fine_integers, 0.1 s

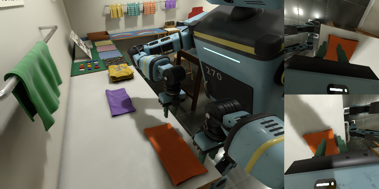R 303 -68 864, 2 0 -100, -100 -2 -2, 36. L 295 184 865, 1 1 -100, 100 2 1, 34. Base. Camera 585 399 1349, -25 -79 -56, -94 33 -5
30293,-6778,86410,-22337,21933,-194,3620,29545,18355,86481,21984,22395,228,3420,0,0,0

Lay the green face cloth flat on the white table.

30502,-6801,87310,-22376,21971,-87,3320,29768,18432,87281,22052,22442,124,3557,-1,-9,0
